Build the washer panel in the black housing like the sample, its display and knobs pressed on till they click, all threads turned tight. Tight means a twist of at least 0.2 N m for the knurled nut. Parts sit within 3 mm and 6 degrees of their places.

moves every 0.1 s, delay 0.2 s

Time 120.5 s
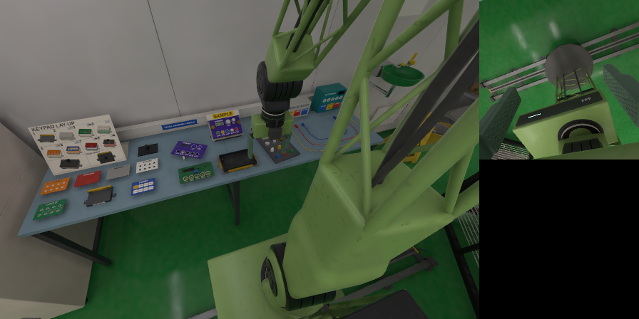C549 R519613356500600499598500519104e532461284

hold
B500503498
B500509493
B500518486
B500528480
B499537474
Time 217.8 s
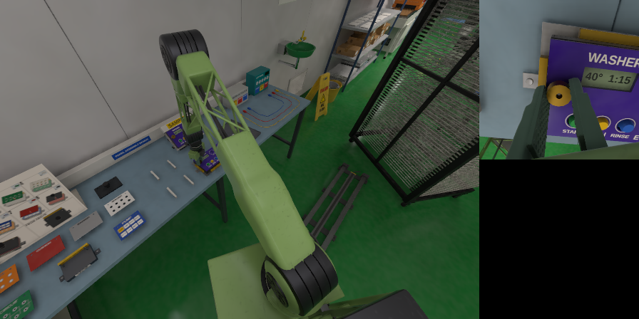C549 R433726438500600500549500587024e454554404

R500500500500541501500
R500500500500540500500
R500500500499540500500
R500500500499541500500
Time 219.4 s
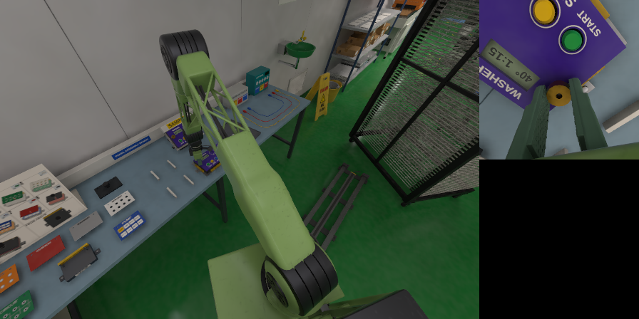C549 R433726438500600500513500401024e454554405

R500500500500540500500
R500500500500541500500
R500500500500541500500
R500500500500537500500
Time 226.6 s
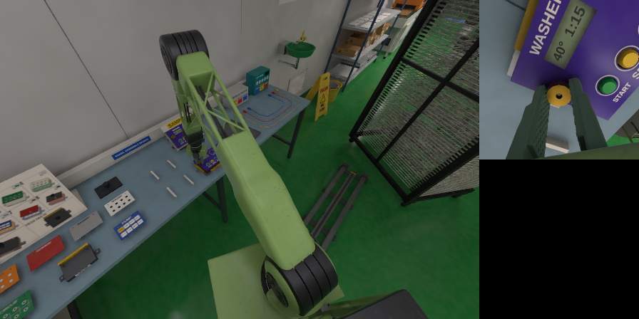C549 R433726438500600500599500490024e454554405

R500500500500540501500
R500500500500540500500
R500500500500541500500
R500500500500541500500
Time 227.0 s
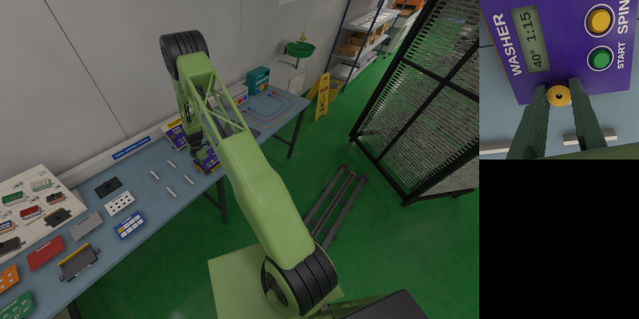C549 R433726438500600500569500428024e454554405

R500500500500540500500
R500500500500540500500
R500500500500540500500
R500500500500540500500
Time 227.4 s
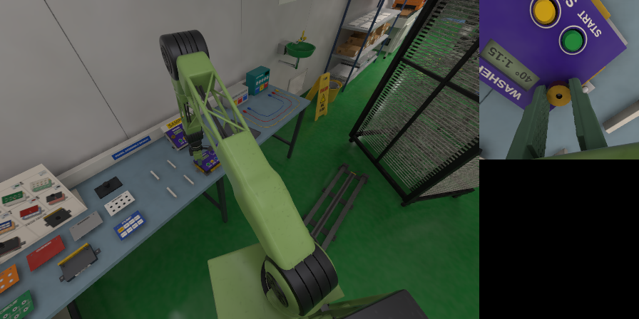C549 R433726438500600500514500401024e454554405

R500500500500541500500
R500500500500541500500
R500500500500540500500
R500500500500537500500
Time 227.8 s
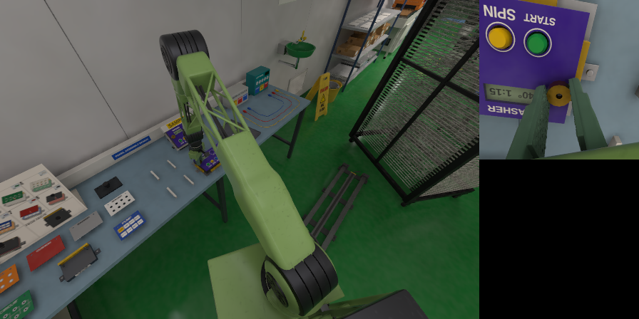C549 R433726438500600500460500408024e454554405

R500500500500523500500
R500500500500508500500
hold
hold
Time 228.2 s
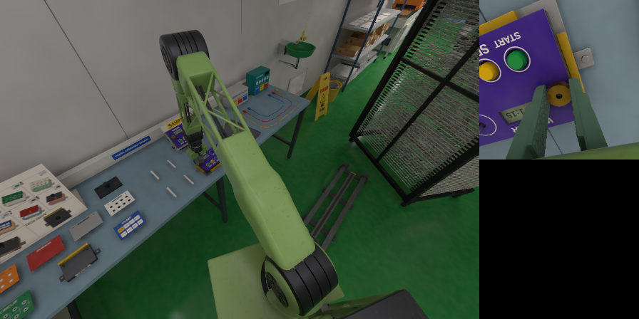C549 R433726438500600500425500434024e454554405

R500500500500483500510
R500500500500465500508
R500500500500460500500
R500500500500460500500
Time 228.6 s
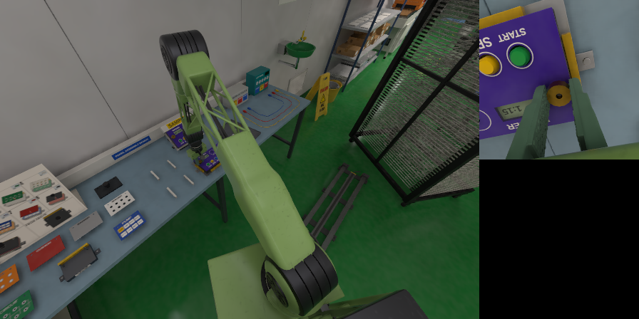C549 R433726438500600500438500422027e454554405

R500500500500459500500
R500500500500459500500
R500500500500460500500
R500500500500460500500
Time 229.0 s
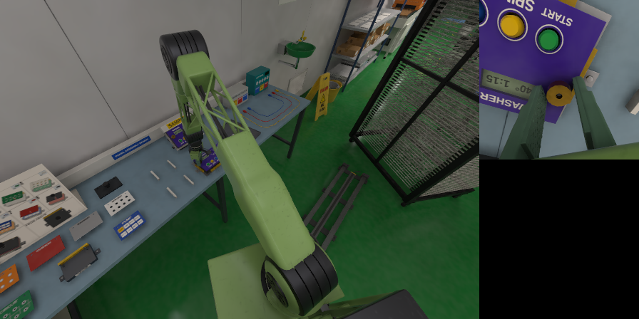C549 R433726438500600500496500400032e454554405

R500500500500460500500
R500500500500460500500
R500500500500459500500
R500500500500459500500
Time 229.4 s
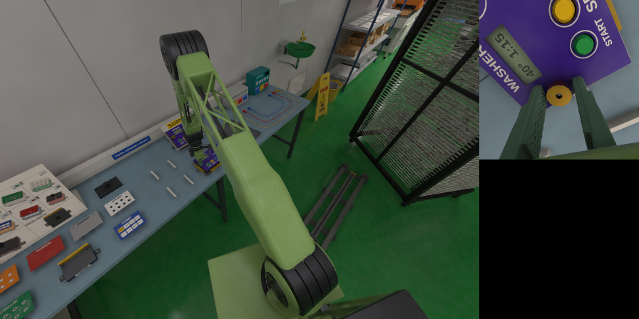C549 R433726438500600500555500416032e454554405

R500500500500460500500
R500500500500460500500
R500500500500460500500
R500500500500460500500
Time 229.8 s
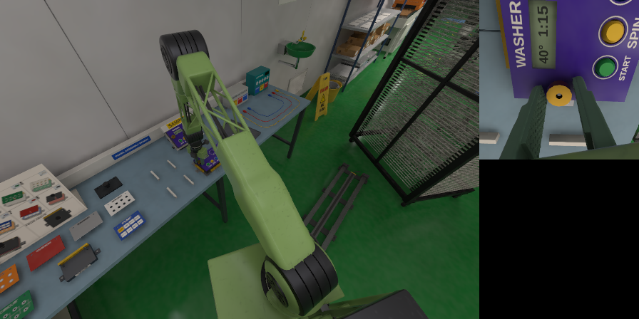C549 R433726438500600500596500472032e454554405

R500500500500459500500
R500500500500459500500
R500500500500460500500
R500500500500460500500
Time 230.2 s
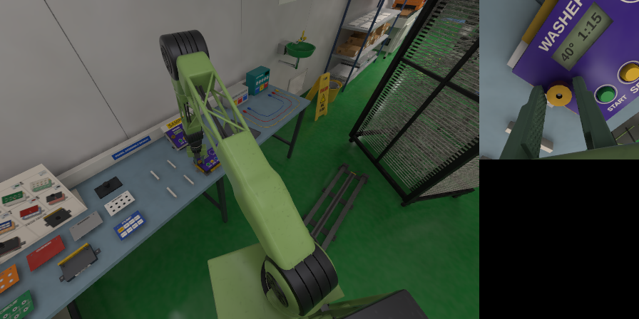C549 R433726438500600500597500526032e454554405

R500500500500460500500
R500500500500460500500
R500500500500459500500
R500500500501459500500
